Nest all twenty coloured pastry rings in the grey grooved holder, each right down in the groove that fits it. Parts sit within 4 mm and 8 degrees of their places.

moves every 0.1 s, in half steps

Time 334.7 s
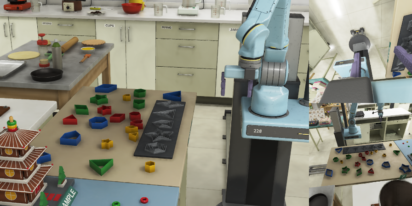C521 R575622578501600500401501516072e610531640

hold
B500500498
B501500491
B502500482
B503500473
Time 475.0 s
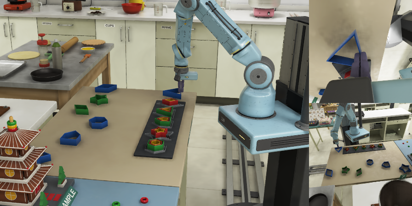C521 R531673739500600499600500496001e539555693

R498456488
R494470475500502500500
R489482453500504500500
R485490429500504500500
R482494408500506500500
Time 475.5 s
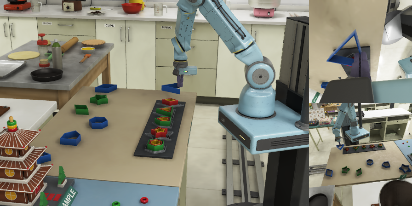C521 R529665729500600500600500494001e543549682

R478496392500506500500
R477498386500506500500
R477502386500506500500
R477502388500506500500
R478502396498506500500
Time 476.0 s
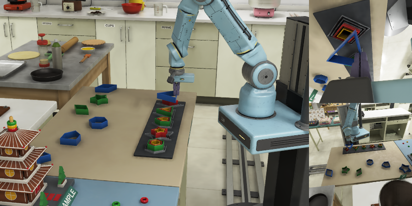C521 R523665699500600500599500488001e546545660

R483506414498504500500
R488510433500504500500
R491512455
R494512473
R497508490
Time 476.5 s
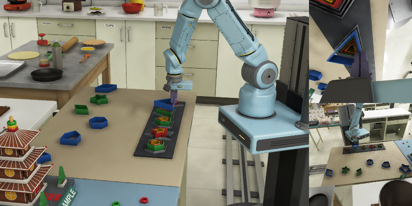C521 R520667682500600500599500484001e547547649

R500506498
hold
hold
hold
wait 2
R498500500497500496500
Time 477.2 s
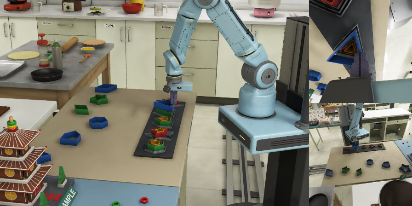C521 R520668682500600500599500485001e546547649

R498502500497500490500
R498506500498500488500
R498508500501500492500
R498514500499500496500
R500518500
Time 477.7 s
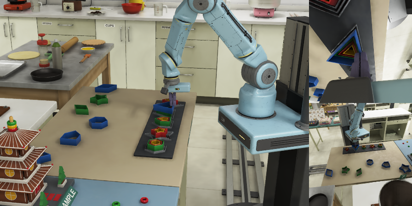C521 R519671682507600498599493485001e542551647

R500520500
R500518500e485514496
R500514500e487512494
R500508500e492506499
R500504500e496502503
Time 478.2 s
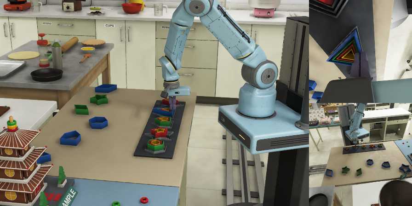C521 R519674682507600498599493485001e539553647

R500502500e500502500
hold
hold
R500500500500500500510
R500500500500500500508
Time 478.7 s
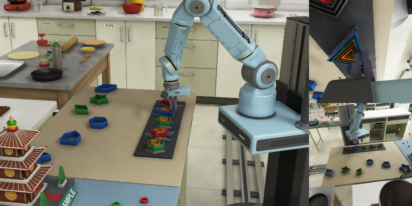C521 R519675682507600498599493485012e539554647

hold
hold
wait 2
R500494500500500500540
R498486500500502500540
R488482502500506500540
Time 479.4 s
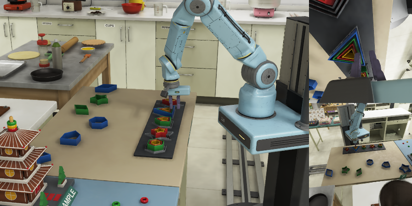C521 R519673682507600498598493484025e540553647

R472484504498512500534
R447488510496524501500
R423490516496534503500
R402494521495544505500
R386498521495552507500
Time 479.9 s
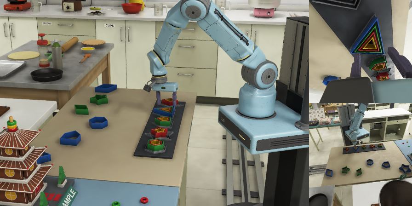C521 R506670684505600494593493464059e535558646

R378500524495554507500
R378500522495554507500
R377500527495554509500
R378500524496552511500
R374500525498554510500
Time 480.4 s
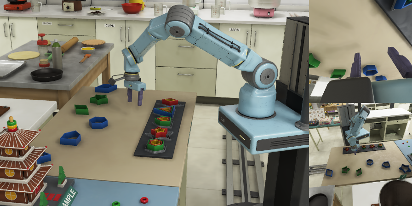C521 R473670691495599490565495424059e521575647

R374500525498556510500
R377500527500554510500
R377500527500554512500
R385502526502550512500
R396502524501546510500
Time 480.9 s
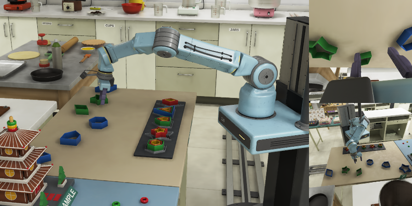C521 R437670698482598495516498401059e510596654

R408504522501540508500
R422508518503534508500
R443510513503526508500
R465510507501516506500
R481508507
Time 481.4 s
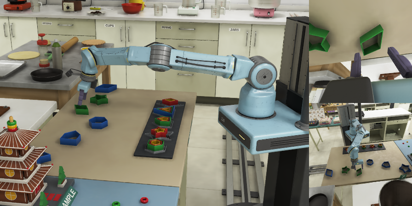C521 R420672702477597503488500401059e505613666

R492506503500502502500
hold
R500502500
hold
hold
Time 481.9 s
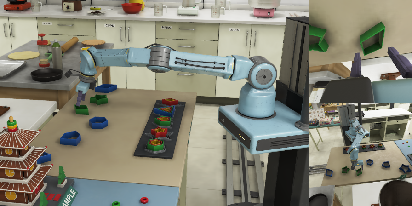C521 R418673702476597503486500401059e505614667

hold
R500510500
R500520498500498500500
R500530498
R500532500
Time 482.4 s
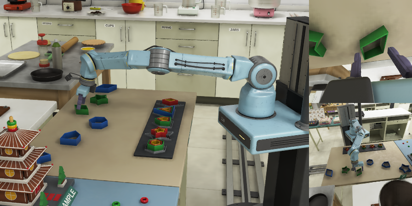C521 R418678702476597503487500401059e504616667

R500526498
R497518496
R499510496
hold
hold
